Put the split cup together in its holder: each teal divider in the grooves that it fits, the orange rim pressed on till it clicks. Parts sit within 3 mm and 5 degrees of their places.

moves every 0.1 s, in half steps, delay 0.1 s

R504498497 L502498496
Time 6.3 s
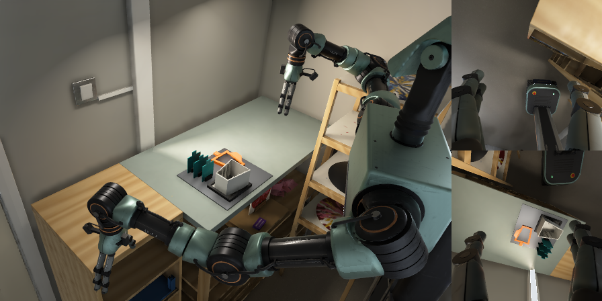C535 R572640528500600500466500406126t500425646i512574647m488574647e646609537 L445708398500600500534500594126t500575645i512426647m488426647e520659371

R504496497e503496499 L502494496
R505486498e497492501 L501486498e497484501
R504474497e497480501 L501472498e497472501
R504462497e500462500 L503462499e497460501
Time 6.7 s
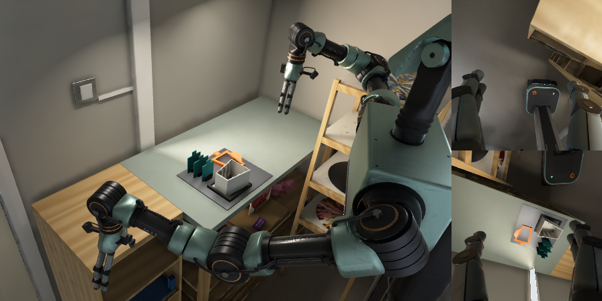C535 R572637528500600500466500406126t500425646i512574647m488574647e646607537 L445706398500600500534500594126t500575645i512426647m488426647e520657371

R504450495e505440498 L504450497e497452501
R506442496e516404490 L504444497e497450501
R504442495e514406489 L502442496e497448501
R504448495e508424493 L502448496e497450501
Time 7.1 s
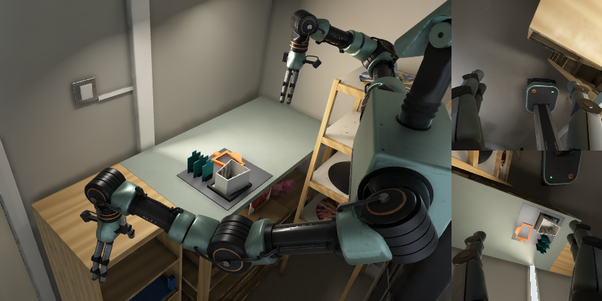C535 R572626528500600501466501406126t500425646i512574647m488574647e648590535 L445694398500600500534500594126t500575645i512426647m488426647e520647371

R502454496e502444496 L502452496e497452501
R503456499e499460502 L501454498e497452501
R503456499e497464501 L501456498e497452501
R504452497e504436495 L501452498e497452501
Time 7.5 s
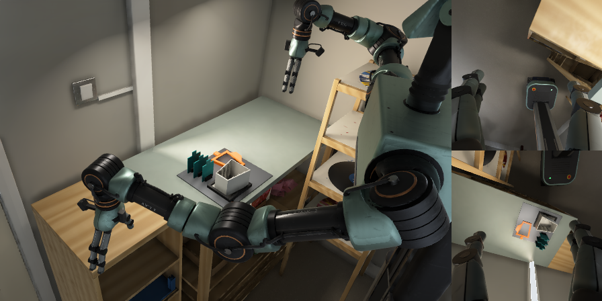C535 R572617528500600500466500406126t500425646i512574647m488574647e648581535 L445685398500600500534500594126t500575645i512426647m488426647e520637371

R504454497e504438495 L504452497e497454501
R504452495e503438495 L503452495e497452501
R504454495e500454500 L502456496e497454501
R504456497e496472503 L501456498e497454501
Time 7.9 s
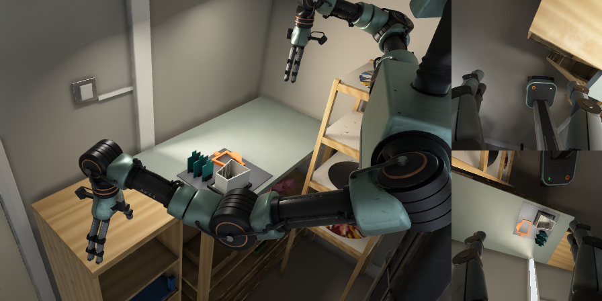C535 R572607528500600500466500406126t500425646i512574647m488574647e649569534 L445675398500600500534500594126t500575645i512426647m488426647e520628371

R503456499e496466503 L503456499e497454501
R503460499e492486507 L503460499e497454501
R506466496e481516513 L502466496e500454500
R504478495e484516510 L502478496e498468499
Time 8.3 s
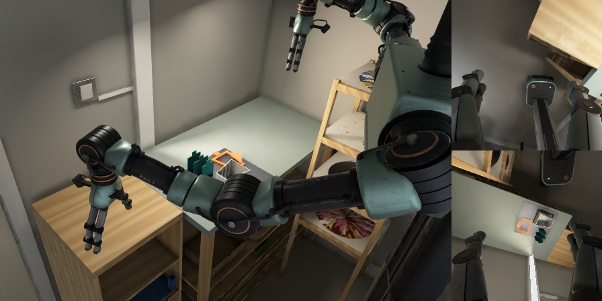C535 R572599528500600500466500406126t500425646i512574647m488574647e646567536 L445667398500600500534500594126t500575645i512426647m488426647e520619371

hold
hold
hold
hold
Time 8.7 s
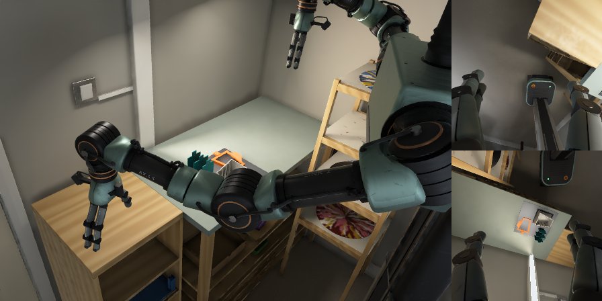C535 R571598528500600500466500406126t500425646i512574647m488574647e646568537 L445666398500600500534500594126t500575645i512426647m488426647e520617371

R506498496
B501500503
B507502514
L502498496 B516504530
B522506543
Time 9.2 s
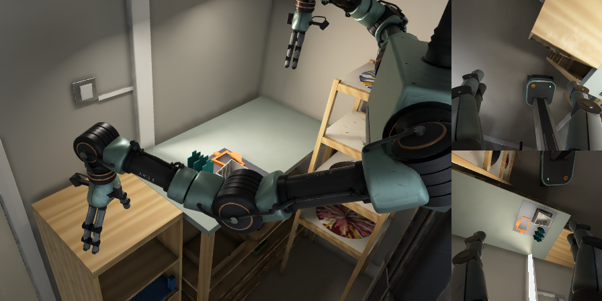C535 R565598527499600500470500405126t500425646i512574647m488574647e637568538 L444665391500600500530501595126t500575645i512426647m488426647e518617367

B522506543
B516504531
hold
hold
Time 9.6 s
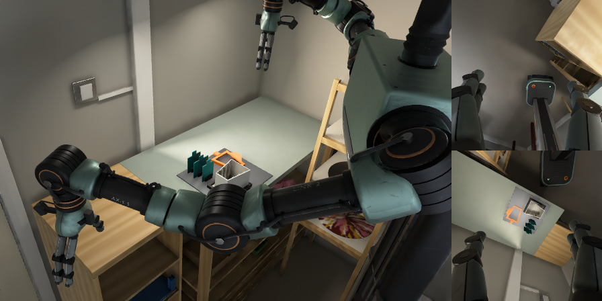C535 R542599521501600501478501402126t500425646i512574647m488574647e619567539 L434668375501600500521500598126t500575645i512426647m488426647e514617359

hold
hold
hold
hold
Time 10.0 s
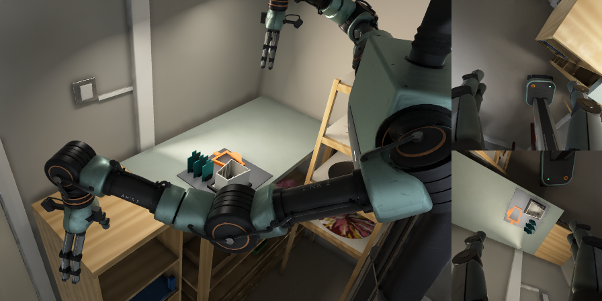C535 R548598522499600500478500402126t500425646i512574647m488574647e619568540 L439665377500600500522500598126t500575645i512426647m488426647e515618359

hold
hold
hold
hold
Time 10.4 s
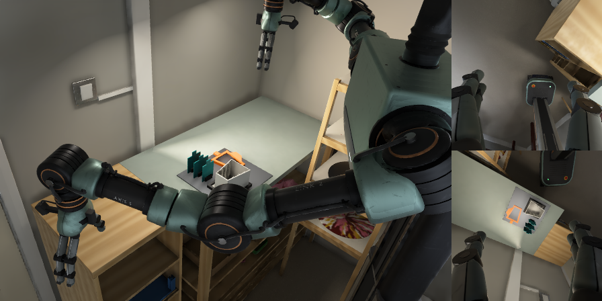C535 R545598522500600500478500402126t500425646i512574647m488574647e618568540 L436667376500600500522500598126t500575645i512426647m488426647e515618359

R494514501488500504500t500502500i500498500m500498500e494510501
R469534504474500507500t500511500i500489500m500489500e492508502
R444554509460500510500t500512500i500488500m500488500e494510501
R435566513454502516500t500510499i500489499m500489499e488526504
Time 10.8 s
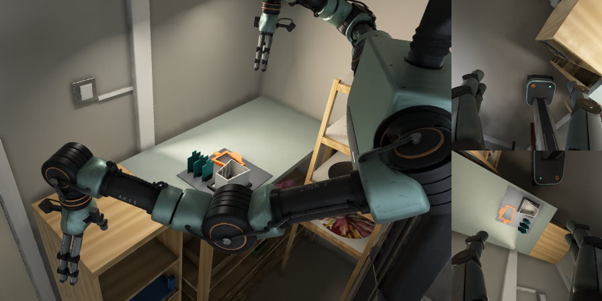C535 R539604522496599484479483404113t500434646i512564647m488564647e617569540 L438666376500600500522500598126t500575645i512426647m488426647e515617359

R439570511457504520500t500508499i500490499m500490499e492516502
R447566509463506521500t500506500i500489500m500489500e499486497
R457560508467508522500t500506500i500488500m500488500e498484499
R459568505467512526500t500506500i500487500m500487500e494514501
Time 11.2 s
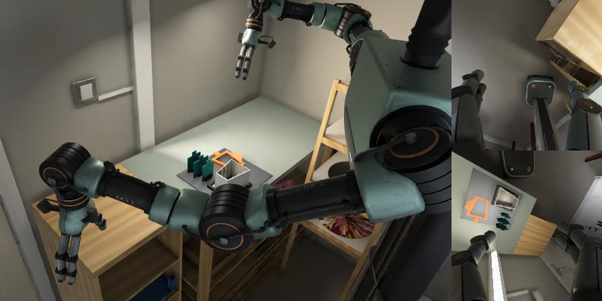C535 R526619525482588456480453414092t500443646i512552647m488552647e616570540 L437666377500600500522500598126t500575645i512426647m488426647e515617359

R460582503466516531500t500507500i500488500m500488500e497554501
R463582502469518530500t500508500i500488500m500488500e503544499 Le494496501
R469576499472520529500t500509500i500488500m500488500e508528498
R475568498476522527500t500509500i500488500m500488500
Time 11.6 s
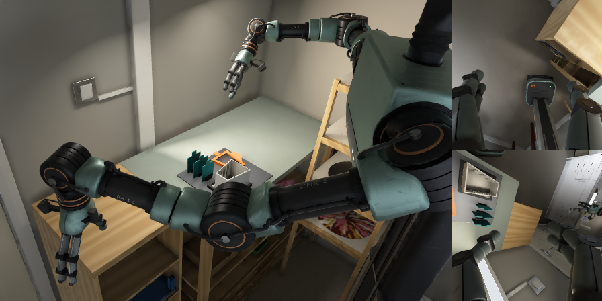C535 R517636525459570441483431430069t500452646i512537647m488537647e617578540 L437667376500600500522500598126t500575645i512426647m488426647e515618359

R481562493477528528500t500509500i500488500m500488500
R485566490476534530500t500509500i500488500m500488500
R489564491477542528500t500512500i500488500m500488500 L503498495
R488562492476550527500t500512500i500489500m500489500
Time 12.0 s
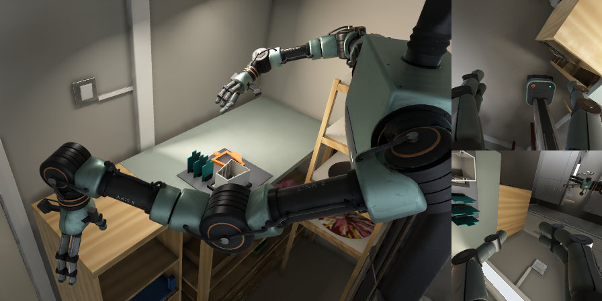C535 R512650524433548443484416448043t500463646i512523647m488523647e622589538 L437666376500600500522500598126t500575645i512426647m488426647e515618359

R491560496476558523500t500512500i500495500m500495500
R492552502476562518500t500512500i500496500m500496500
R494544506477562509500t500512500
R493540507480560501500t500508497i500491497m500491497
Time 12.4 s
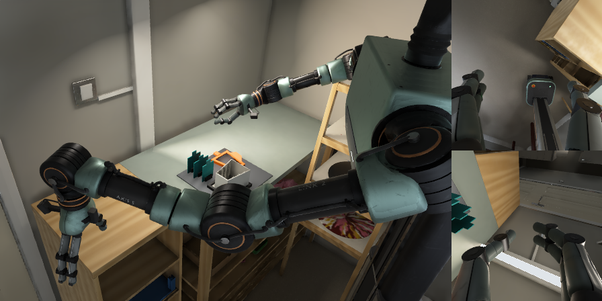C535 R509661526409530471478407471022t500478646i512517647m488517647e631605530 L437666376500600500522500598126t500575645i512426647m488426647e514617359

R493536507480558494500t500503500i500499500m500499500
R490534508479556489500t500507497i500495498m500495498
R489532510478550486500t500517494i500489496m500489496
R490528505481538485500t500501500i500501500m500501500
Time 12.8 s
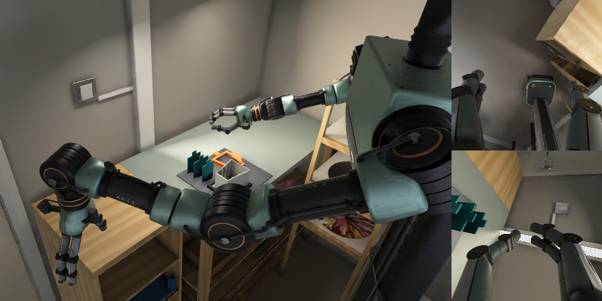C535 R506669529406534504466406497006t500487643i512510644m488510644e635619520 L437666376500600500522500598126t500575645i512426647m488426647e514617359

R489526502482532484500t500495503i500506502m500506502
R484528499481530478500t500491504
R481528497480528475500
R477528495480526473500
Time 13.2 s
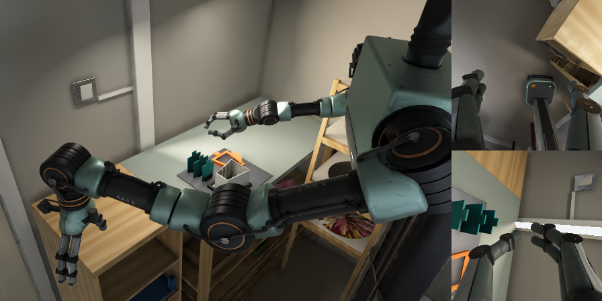C535 R503676530415549518454413519015t500483645i512515646m488515646e630630512 L437666376500600500522500598126t500575645i512426647m488426647e514617359

R477526495481522471500
R477524495480520468500
R479522496480516468500
R481520497481516466500
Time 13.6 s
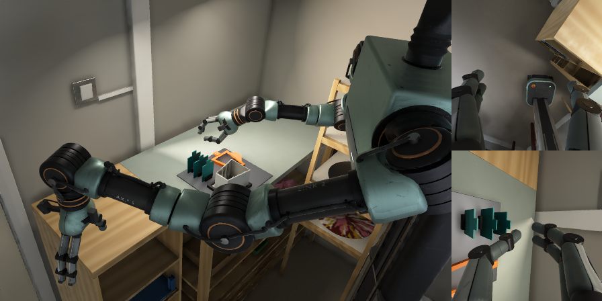C535 R498682530431569521441429539016t500483645i512516646m488516646e618639505 L437666376500600500522500598126t500575645i512426647m488426647e514617359

R485518497482514465500
R487516499482514462500
R489514498480514457500
R496512500481514455500
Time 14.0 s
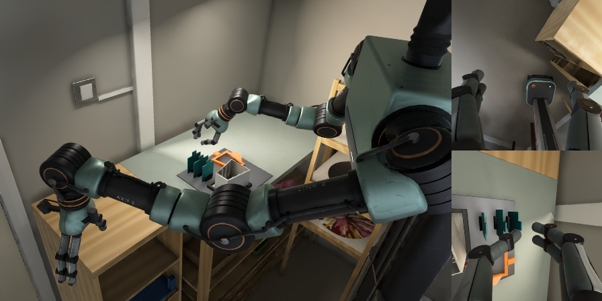C535 R495687530454587516430453554016t500483645i512516646m488516646e600642501 L437666376500600500522500598126t500575645i512426647m488426647e515618359

R503512499481514452500
R512518500483514453500
R514524500485514457500
R515534498489510469500
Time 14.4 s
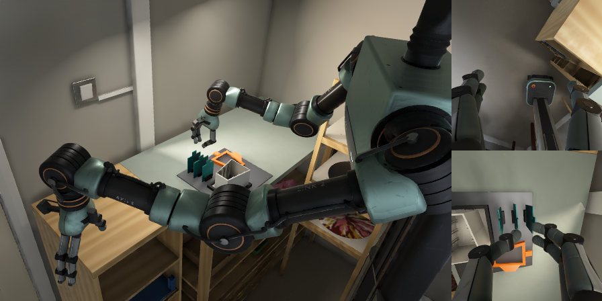C535 R497691530483598508425482564016t500483645i512516646m488516646e585641499 L437666376500600500522500598126t500575645i512426647m488426647e515618359

R514536497495504482500
R511528498498502492500
R506514499
hold
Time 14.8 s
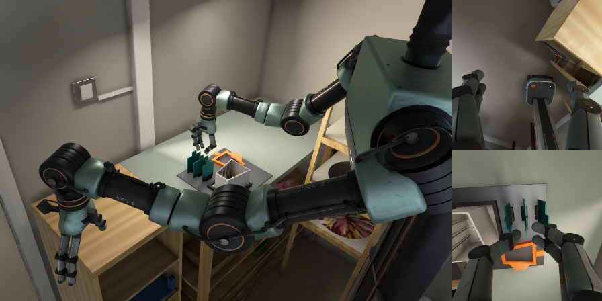C535 R499698529495600504426494567016t500483645i512516646m488516646e576639497 L437666376500600500522500598126t500575645i512426647m488426647e515618359

hold
R501498498
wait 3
R504496498
R504494498
hold
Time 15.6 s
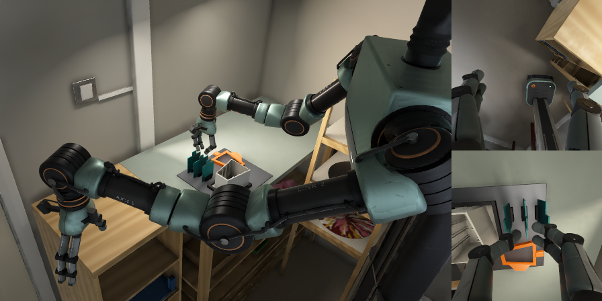C535 R499698529495600504426493567016t500483645i512516646m488516646e576639497 L437666376500600500522500598126t500575645i512426647m488426647e515618359

hold
R502502497
R496520495501500498500t500502500i500499500m500499500
R491536492t500506498i500495499m500495499
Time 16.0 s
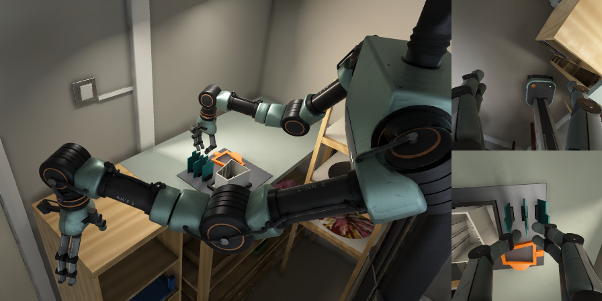C535 R499698529495600504426493567016t500483645i512516646m488516646e576639496 L437666376500600500522500598126t500575645i512426647m488426647e515618359

R490532494t500502499i500498499m500498499
R497520498t500499500i500501500m500501500
R501508498i500502501m500502501
R504500498t500498501
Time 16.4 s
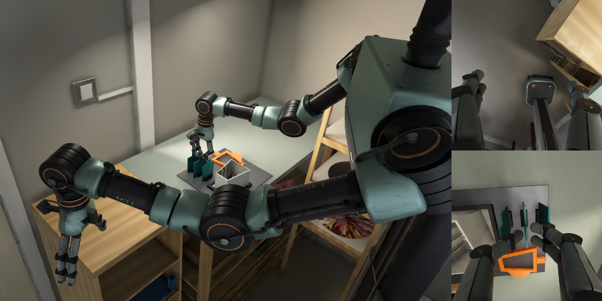C535 R497705529496600504426494567011t500486644i512514646m488514646e573638495 L437666376500600500522500598126t500575645i512426647m488426647e515618359

Rt500499501
hold
Rt500503500i500496500m500496500
Rt500505500i500495500m500495500
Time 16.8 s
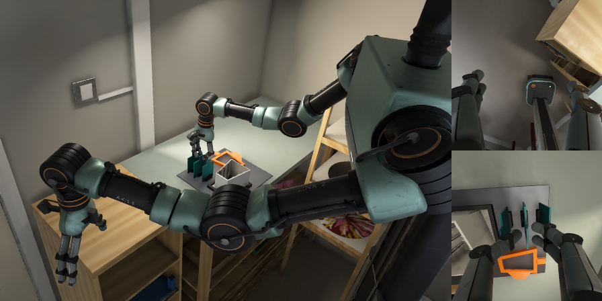C535 R497705528495600505426494567015t500484645i512515647m488515647e573638495 L437666376500600500522500598126t500575645i512426647m488426647e515618359

Ri500495500m500495500
Rt500504500i500494500m500494500
Rt500505500i500494500m500494500
Ri500494500m500494500
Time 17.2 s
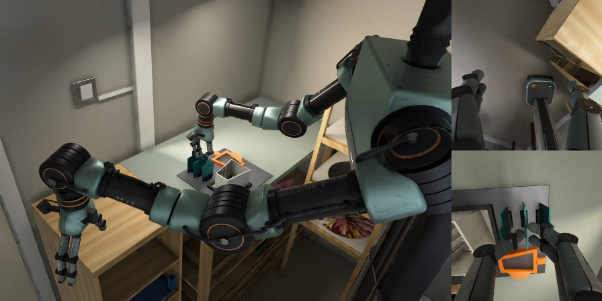C535 R497705528495600505426494567002t500490645i512508647m488508647e573638495 L437666376500600500522500598126t500575645i512426647m488426647e515618359

Rt500501500i500498500m500498500
Rt500504498i500497498m500497498
R501496498t500508496i500494497m500494497
R501490498t500511495i500492496m500492496
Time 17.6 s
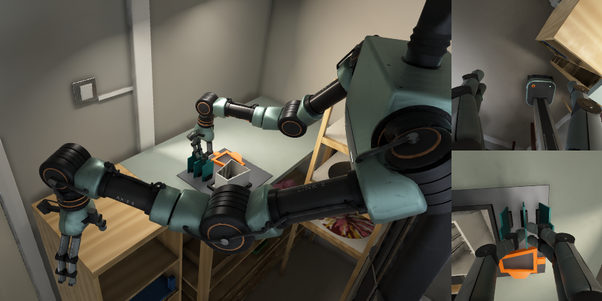C535 R497705528496600505426494567000t500491645i512507647m488507647e573638495 L437666376500600500522500598126t500575645i512426647m488426647e515618359

R501480498t500510495
R503460499t500510495i500491496m500491496
R504436498
R504406498
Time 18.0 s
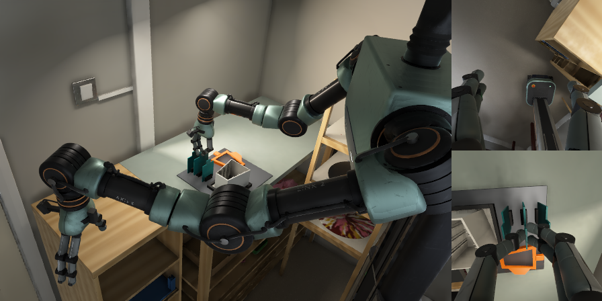C535 R497699529495600505426493567000t500491645i512507647m488507647e574638495 L437666376500600500522500598126t500575645i512426647m488426647e515618359

R508390498498496499500
R522410492498476499500
R536446488500454500500
R549474484500438500500
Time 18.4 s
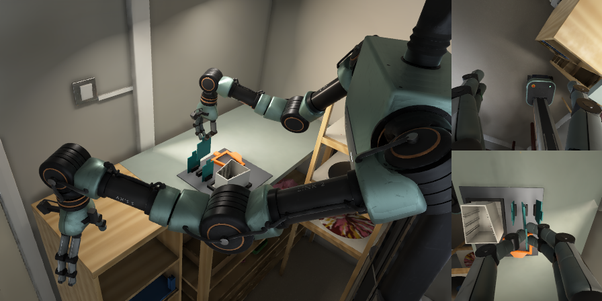C535 R500681527495600504419494558000t500491645i512507647m488507647e577637500 L437666376500600500522500598126t500575645i512426647m488426647e515618359

R554488482500430500500
R560496481498426499500
R558498480498426499500
R558498480500426500500
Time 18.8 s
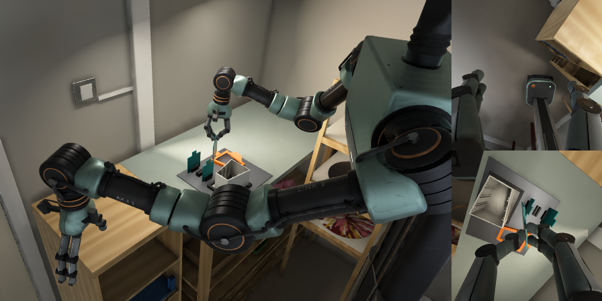C535 R512679523494600500400494504000t500491645i512507647m488507647e592638506 L437666376500600500522500598126t500575645i512426647m488426647e515618359

R559498478500426500500
R558498480500426500500
R555498481498424499500
R546500484498426499500
